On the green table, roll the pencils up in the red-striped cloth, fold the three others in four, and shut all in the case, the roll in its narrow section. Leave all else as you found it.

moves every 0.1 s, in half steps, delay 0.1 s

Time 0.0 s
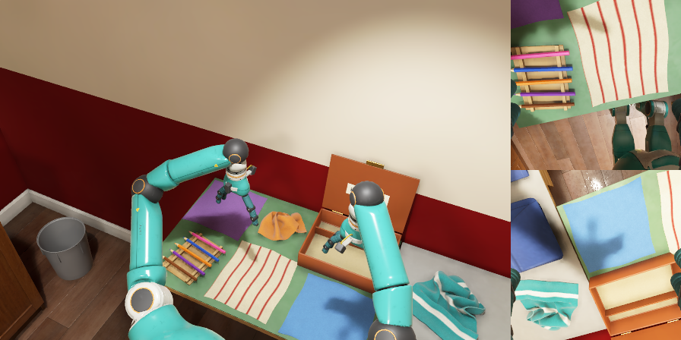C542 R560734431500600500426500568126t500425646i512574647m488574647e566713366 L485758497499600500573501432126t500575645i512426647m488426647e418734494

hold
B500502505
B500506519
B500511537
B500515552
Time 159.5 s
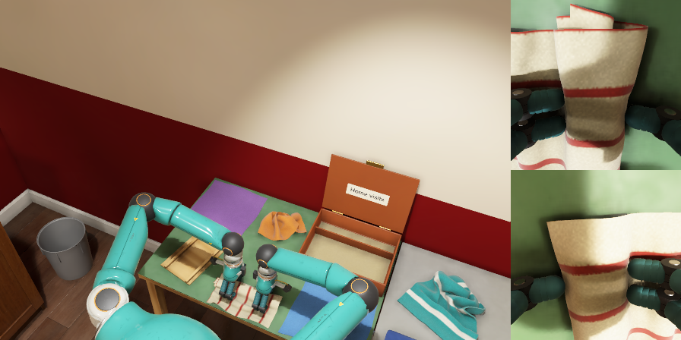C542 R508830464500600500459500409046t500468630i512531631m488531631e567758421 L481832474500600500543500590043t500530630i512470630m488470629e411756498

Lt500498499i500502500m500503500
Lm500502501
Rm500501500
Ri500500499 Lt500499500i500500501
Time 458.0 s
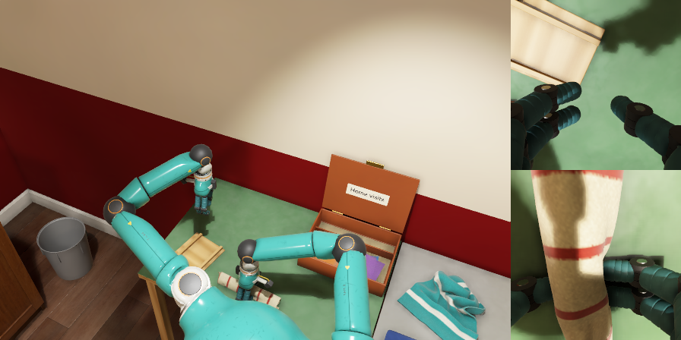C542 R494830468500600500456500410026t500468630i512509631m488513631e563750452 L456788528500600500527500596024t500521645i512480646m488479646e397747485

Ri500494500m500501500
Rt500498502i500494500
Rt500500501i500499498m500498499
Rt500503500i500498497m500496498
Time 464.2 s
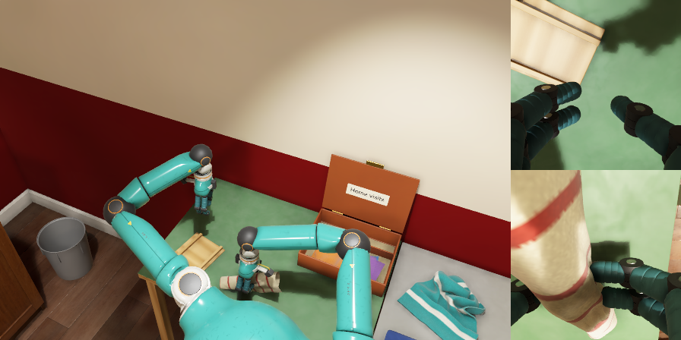C542 R494815468500600500456500410021t500469631i512503629m488510629e565742450 L456788528500600500527500596024t500521645i512480646m488479646e397747485

Ri500499500
hold
hold
hold
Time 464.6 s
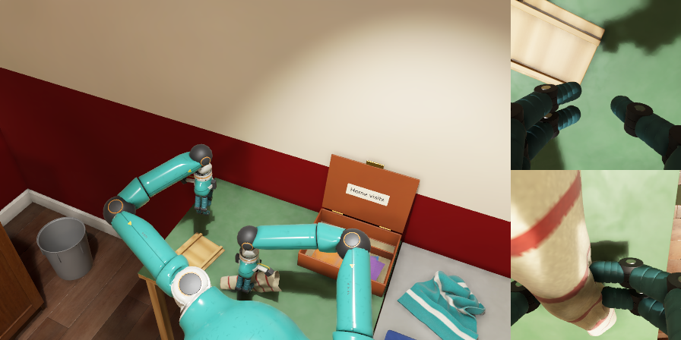C542 R494814468500600500456500410021t500469631i512503630m488510629e565742450 L456788528500600500527500596024t500521645i512480646m488479646e397747485

hold
R500506500
R500512500
R500516498
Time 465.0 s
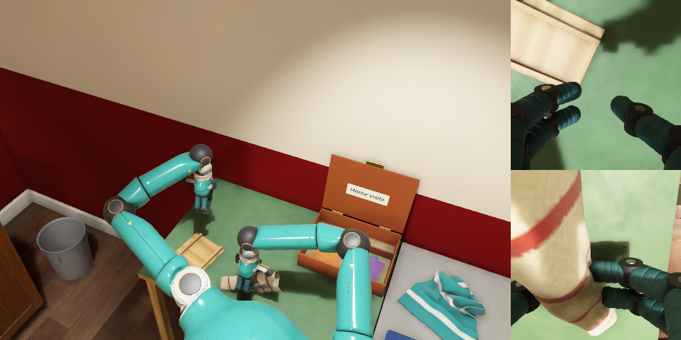C542 R494816468500600500456500410021t500469631i512503630m488510629e565743450 L456788528500600500527500596024t500521645i512480646m488479646e397747485

R499520498
R497524497
R497524495
R499524496
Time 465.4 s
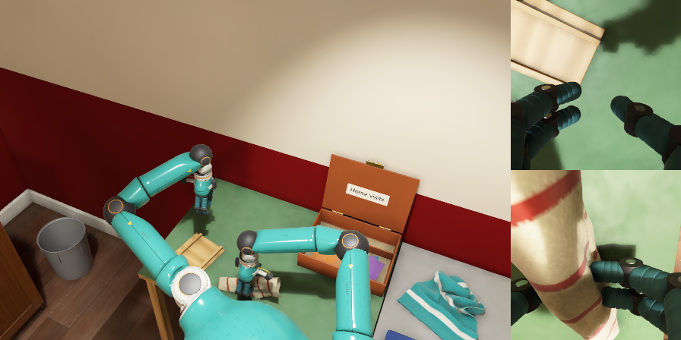C542 R493821468500600500456500410021t500469631i512503630m488510629e564746451 L456788528500600500527500596024t500521645i512480646m488479646e397747485

R499524498
R499524498
R499524496
R499522496e496502501
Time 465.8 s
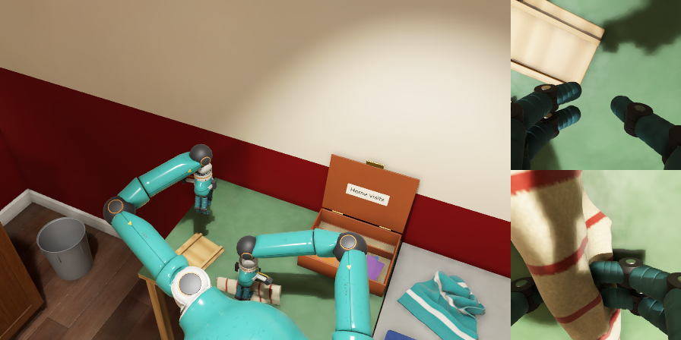C542 R493826467500600500456500410021t500469631i512503630m488510629e564749452 L456788528500600500527500596024t500521645i512480646m488479646e397747485

R499518498e494500501
R499514498e498506501
R499510498
hold
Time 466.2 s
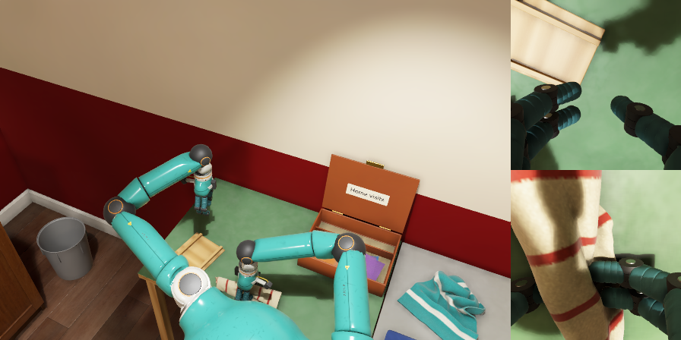C542 R493829466500600500456500410021t500468631i512503629m488510629e563750452 L456788528500600500527500596024t500521645i512480646m488479646e397748485

hold
hold
hold
hold
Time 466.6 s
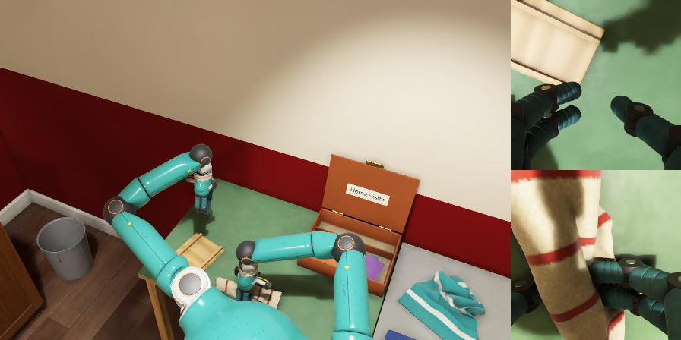C542 R493829466500600500456500410021t500468631i512503629m488510629e563750452 L456788528500600500527500596024t500521645i512480646m488479646e397748485

R500502500
hold
hold
hold
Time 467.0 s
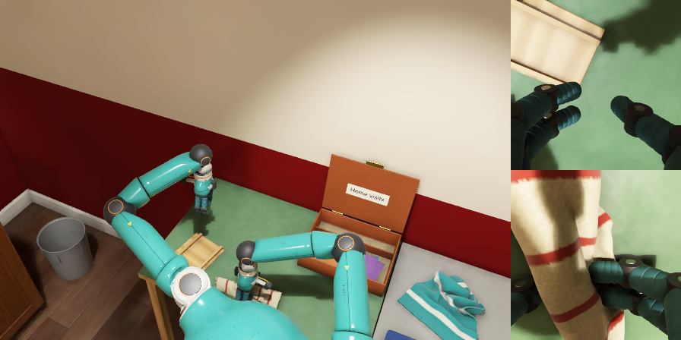C542 R493829466500600500456500410021t500468631i512503629m488510629e563750452 L456788528500600500527500596024t500521645i512480646m488479646e397748485

hold
hold
hold
hold
hold
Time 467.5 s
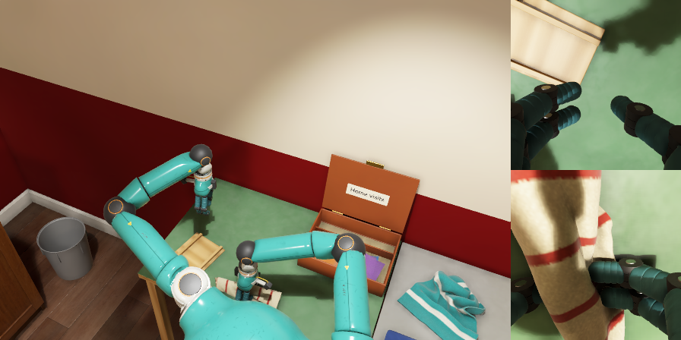C542 R493829466500600500456500410021t500468631i512503629m488510629e563750452 L456788528500600500527500596024t500521645i512480646m488479646e397748485

hold
hold
Rt500501500
Rt500499500m500501500
hold
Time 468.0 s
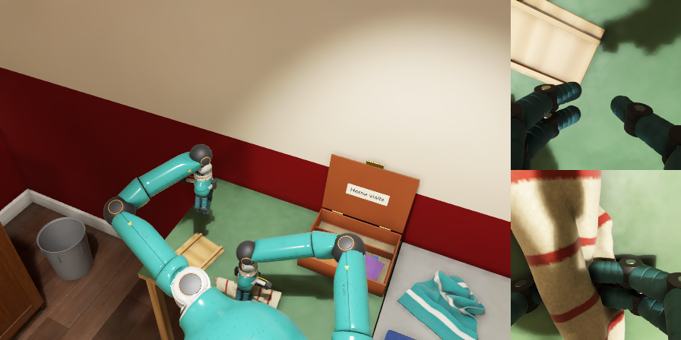C542 R493829466500600500456500410021t500468631i512503629m488510629e563750452 L456788528500600500527500596024t500521645i512480646m488479646e397748485

hold
hold
Rt500501500
hold
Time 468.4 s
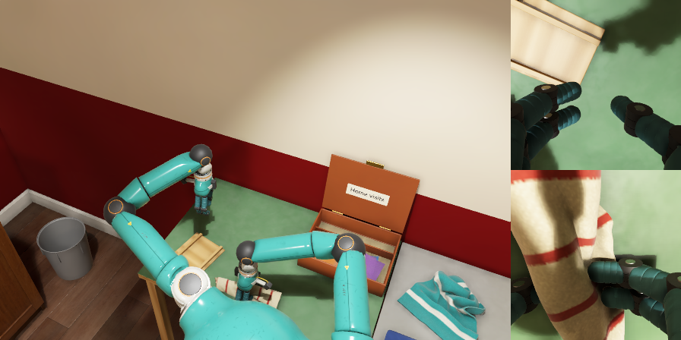C542 R493829466500600500456500410022t500467631i512502629m488511630e563750452 L456788528500600500527500596024t500521645i512480646m488479646e397748485

hold
hold
hold
hold
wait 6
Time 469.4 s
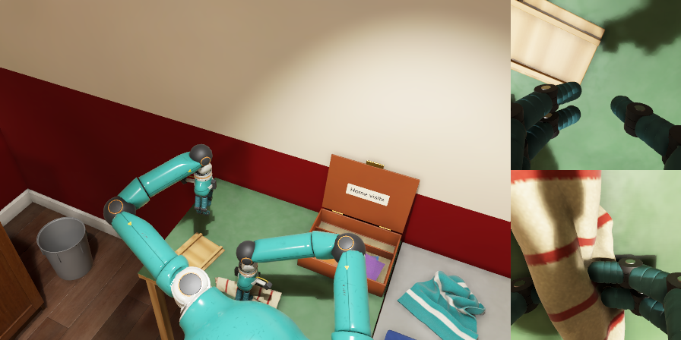C542 R493829466500600500456500410022t500467631i512503629m488511630e563750452 L456788528500600500527500596024t500521645i512480646m488479646e397748485

hold
hold
hold
hold
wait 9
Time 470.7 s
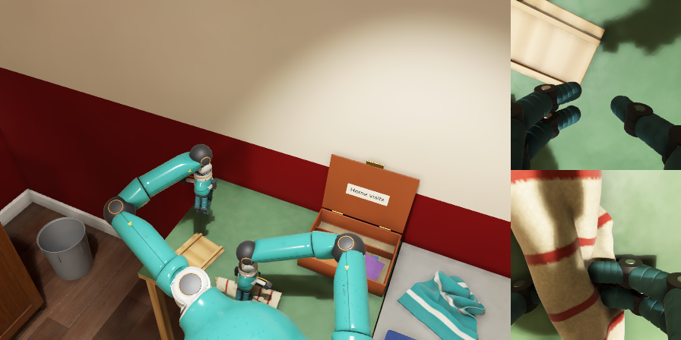C542 R493829466500600500456500410022t500467631i512503629m488511630e563750452 L456788528500600500527500596024t500521645i512480646m488479646e397748485

hold
hold
hold
hold
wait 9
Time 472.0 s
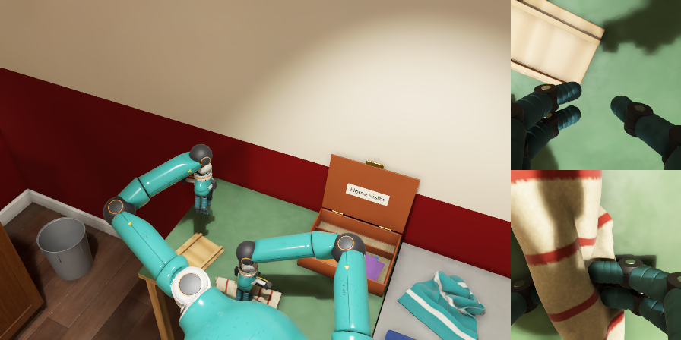C542 R493829466500600500456500410022t500467631i512502629m488511630e563750452 L456788528500600500527500596024t500521645i512480646m488479646e397748485

hold
hold
hold
hold
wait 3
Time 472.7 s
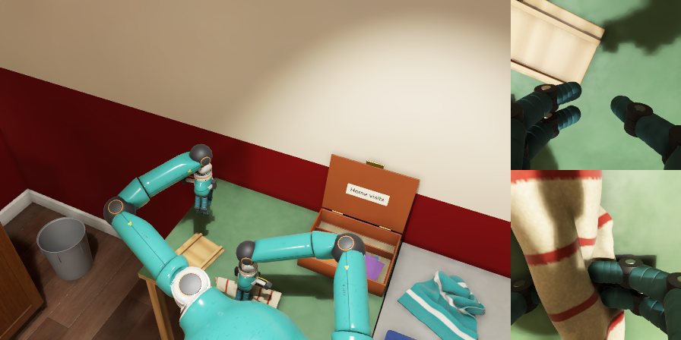C542 R493829466500600500456500410022t500467631i512503629m488511630e563750452 L456788528500600500527500596024t500521645i512480646m488479646e397748485

Rt500501500m500499500
R500502500500502500500t500502500
R500502500500504500500
R500500500500506500500i500499500
R500500500500506500500t500502500m500499500
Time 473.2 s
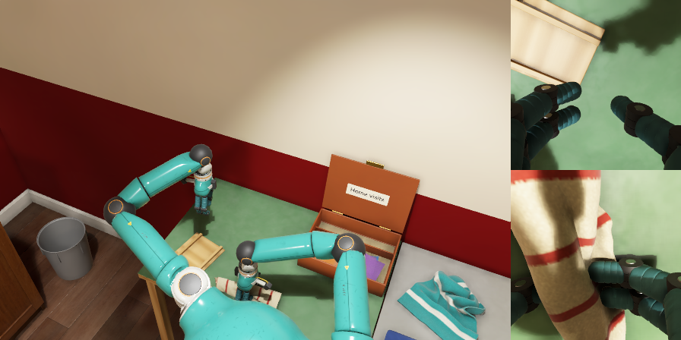C542 R493829466500600500453500412021t500468631i512503629m488510629e563750452 L456788528500600500527500596024t500521645i512480646m488479646e397748485

R500502500500506500500
R500502500500508500500t500501500
R500502500500506500500i500499500
R500502500500504500500
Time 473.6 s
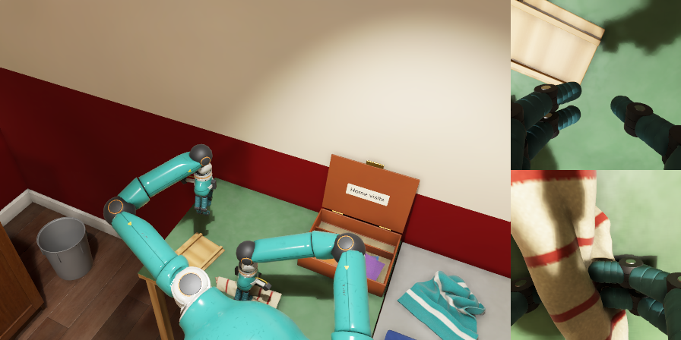C542 R493829466500600500449500414021t500468631i512503630m488510630e563750452 L456788528500600500527500596024t500521645i512480646m488479646e397748485

Rt500503499i500498499
Rm500499499
Rt500504499i500497499m500498499
Rt500505499
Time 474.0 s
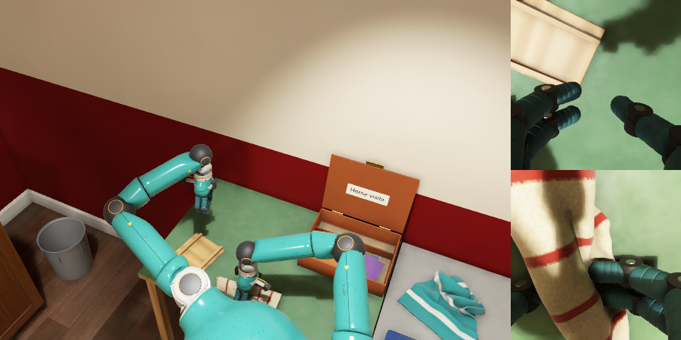C542 R493829466500600500448500414020t500468631i512503629m488510629e563749452 L456788528500600500527500596024t500521645i512480646m488479646e397748485

Ri500497498m500498499
hold
Rt500503499
Rt500500499i500499500m500501501
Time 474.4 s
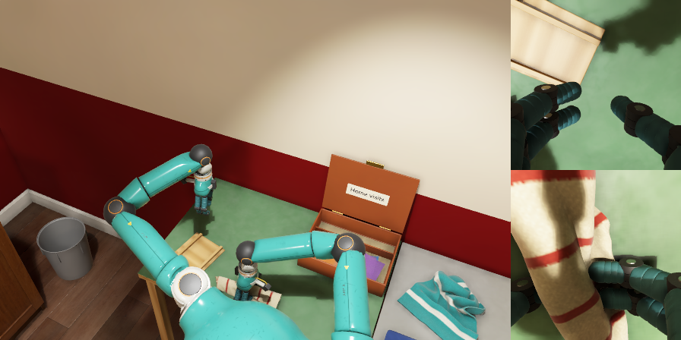C542 R493829466500600500448500414019t500469631i512503629m488509629e563749452 L456788528500600500527500596024t500521645i512480646m488479646e397748485

hold
Rt500502499i500498499
R500500500m500499499
Rt500503500i500497499
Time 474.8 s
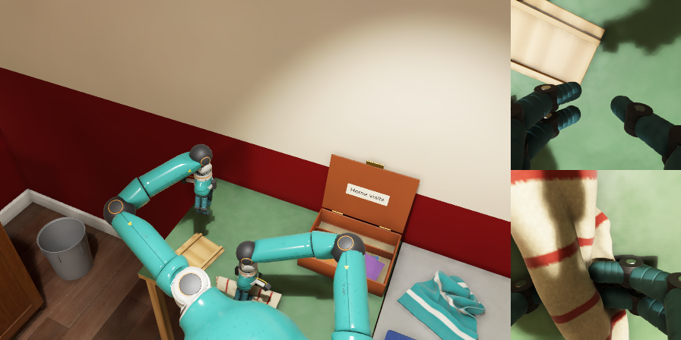C542 R493829466500600500448500414020t500469630i512503629m488510630e563750452 L456788528500600500527500596024t500521645i512480646m488479646e397748485

Rt500504500m500498499
Rt500504499
Rt500504499i500496498m500498499
hold
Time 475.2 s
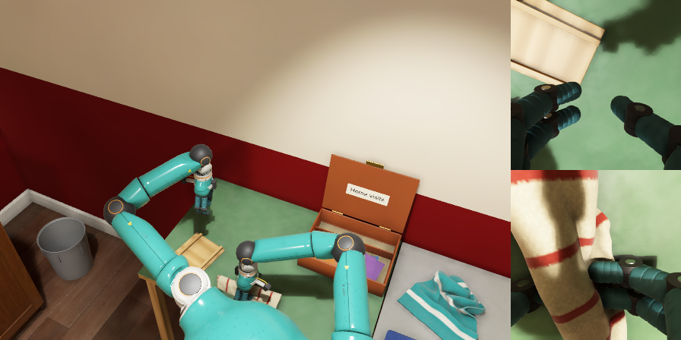C542 R493829466500600500448500414018t500470630i512502629m488508629e563749452 L456788528500600500527500596024t500521645i512480646m488479646e397748485

Rt500503499
hold
hold
hold
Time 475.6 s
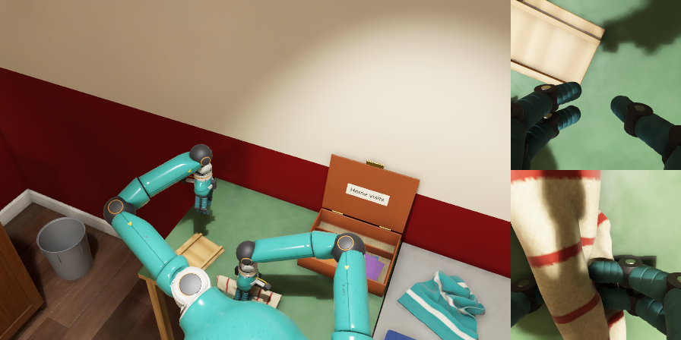C542 R493829466500600500448500414018t500470630i512503629m488508629e563749452 L456788528500600500527500596024t500521645i512480646m488479646e397748485

hold
R500500500i500499499m500501500
R501498502t500501501i500510501m500509502
R501496504500498500500t500499500i500522501m500517502
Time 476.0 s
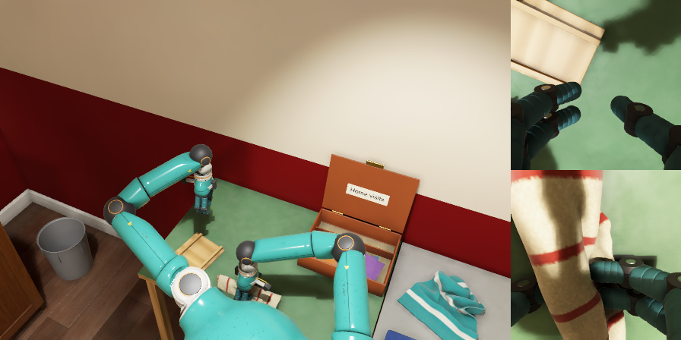C542 R493829467500600500448500414019t500471630i512504630m488510629e563749452 L456788528500600500527500596024t500521645i512480646m488479646e397748485

R501496504500496500500t500498501m500518502
R503498507500494500500i500517500m500515500
R502500509500492500500i500511500m500509500
R502500509500492500500t500499500
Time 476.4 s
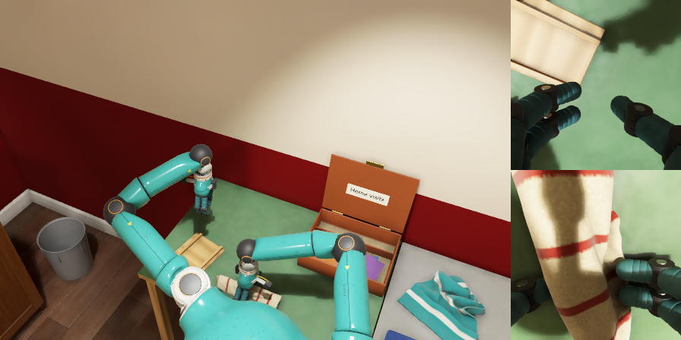C542 R493828468500600500452500412041t500469631i512526630m488528630e563750452 L456788528500600500527500596024t500521645i512480646m488479646e397748485

R502500509500494500500
R502502509500496500500t500497501i500499500m500499500
R503504507500496500500t500500501i500497499m500497499
Rt500503500i500495499m500496499
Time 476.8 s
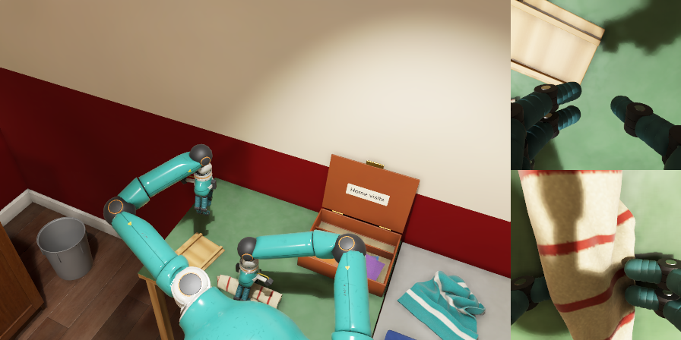C542 R494829470500600500456500410044t500467631i512528630m488529630e563751452 L456788528500600500527500596024t500521645i512480646m488479646e397748485

R500502500t500505499i500495499m500495499
R500502500t500503498m500497500
Rt500503497i500496500m500496500
Rt500501498
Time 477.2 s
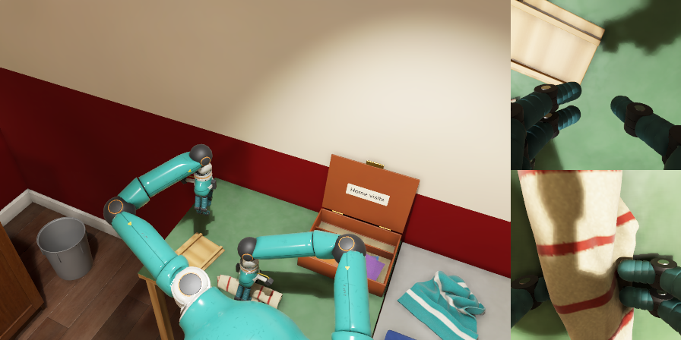C542 R494829470500600500456500410035t500472630i512523630m488525630e563751452 L456788528500600500527500596024t500521645i512480646m488479646e397748485

hold
hold
Ri500499501m500499501
Rt500503500i500497500m500498500
R500502500t500504499i500496499m500496499
